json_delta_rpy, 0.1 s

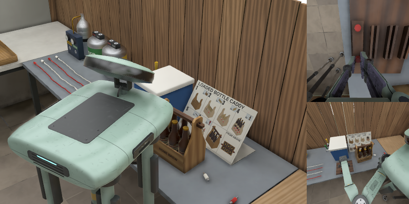R 498 287 60, 0 0 -100, 92 -40 0, 12. Base. Camera -787 -701 1261, 73 44 -53, 52 -85 0

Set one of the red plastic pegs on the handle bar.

{"arm": {"position": {"x": -0.2, "y": 0.1, "z": 5.4}, "grip": 0.00}}
